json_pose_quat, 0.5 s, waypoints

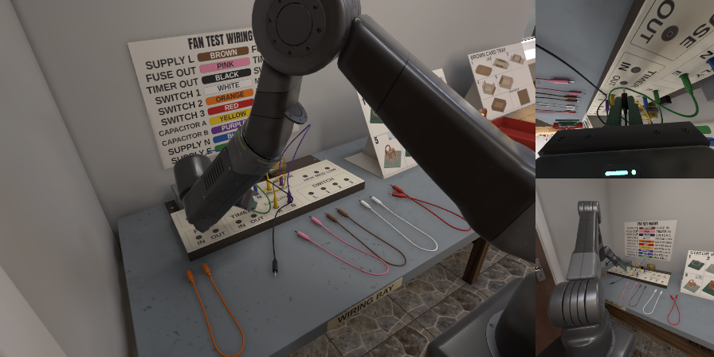R 636 198 898, 35 -60 -72, 87 50 0, 11. Base. Camera 29 431 1335, 78 -38 -49, -48 -88 -9
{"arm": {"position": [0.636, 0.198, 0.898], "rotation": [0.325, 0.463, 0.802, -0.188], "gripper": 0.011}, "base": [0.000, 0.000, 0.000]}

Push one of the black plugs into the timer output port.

{"arm": {"position": [0.636, 0.200, 0.885], "rotation": [0.342, 0.458, 0.796, -0.201], "gripper": 0.000}}
